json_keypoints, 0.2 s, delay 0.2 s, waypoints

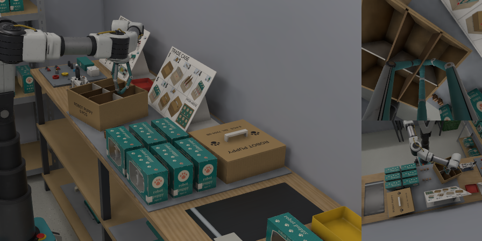R 563 122 125, -3 1 -100, 20 -98 -2, 0, tips 0 -7 199, 4 4 199, -4 4 199. Base. Camera -394 -2048 1044, 46 79 -41, 86 -50 1
{"arm": {"points": [567.2, 120.1, 245.4, 561.3, 131.7, 125.7, 565.3, 112.1, 125.3], "thumb": [0.0, -7.4, 198.8], "index": [3.6, 3.8, 199.0], "middle": [-4.4, 4.0, 198.8]}, "base": [0.0, 0.0, 0.000]}

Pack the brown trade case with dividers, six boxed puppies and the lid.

{"arm": {"points": [566.6, 120.1, 236.4, 558.7, 142.3, 116.9, 567.1, 101.8, 116.0], "thumb": [0.0, 10.7, 191.4], "index": [-17.4, -11.1, 187.0], "middle": [17.3, -10.0, 187.3]}, "base": [0.0, -0.6, 0.000]}
